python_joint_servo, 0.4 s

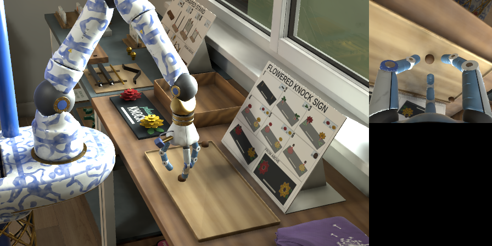R joints -13 28 -49 125 32 41 -143, 376 -177 45, 0 0 -100, 10 100 0, 50, tips 0 -33 147, 29 17 147, -29 17 147. Torso joints 473. Base. Camera -149 -1531 930, 32 83 -46, 93 -36 2
arm.servo_j([-0.227, 0.482, -0.862, 2.185, 0.565, 0.718, -2.498])
arm.gripper.move(0.050)
arm.move_thumb(0.000, -0.033, 0.147)
arm.move_index(0.029, 0.017, 0.147)
arm.move_middle(-0.029, 0.017, 0.147)
torso.move(0.473)
base.move(0.000, 0.000, 0.000)

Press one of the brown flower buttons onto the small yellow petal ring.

arm.servo_j([-0.216, 0.486, -0.856, 2.185, 0.570, 0.708, -2.506])
arm.gripper.move(0.049)
arm.move_thumb(0.000, -0.031, 0.147)
arm.move_index(0.028, 0.016, 0.147)
arm.move_middle(-0.027, 0.016, 0.147)
